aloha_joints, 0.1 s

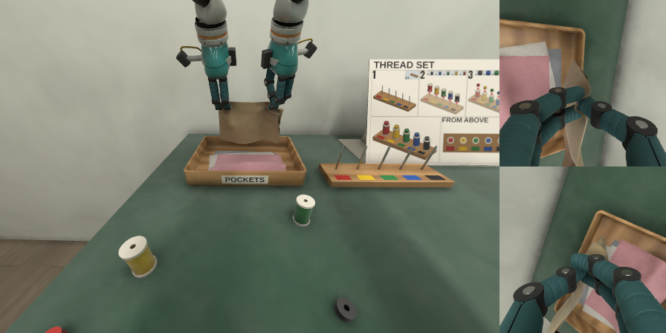R joints 96 26 -76 55 72 -68 -157, 679 -36 166, 44 4 -89, -78 -47 -41, 0, tips 0 -4 145, 12 -4 145, -12 4 148. L joints 99 36 -89 64 -100 63 57, 672 101 163, 44 1 -90, 90 5 44, 0, tips 0 4 142, 12 -6 145, -12 -7 145. Torso joints 481. Base. Head 3 32. Camera 198 5 258, 85 5 -53, 5 -100 0
[1.733, 0.627, -1.549, 1.116, -1.738, 1.102, 0.990, 0.00, 0.000, 0.004, 0.142, 0.012, -0.006, 0.145, -0.012, -0.007, 0.145, 1.668, 0.453, -1.328, 0.951, 1.263, -1.188, -2.736, 0.00, 0.000, -0.004, 0.145, 0.012, -0.004, 0.145, -0.012, 0.004, 0.148, 0.481, 0.000, 0.000, 0.000, 0.054, 0.560]

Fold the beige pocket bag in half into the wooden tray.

[1.725, 0.627, -1.564, 1.126, -1.745, 1.085, 1.005, 0.00, 0.000, -0.012, 0.132, 0.012, 0.008, 0.138, -0.012, 0.007, 0.138, 1.655, 0.452, -1.335, 0.962, 1.252, -1.178, -2.740, 0.00, 0.000, 0.020, 0.130, 0.012, -0.020, 0.136, -0.012, -0.020, 0.135, 0.481, 0.000, 0.000, 0.000, 0.054, 0.560]
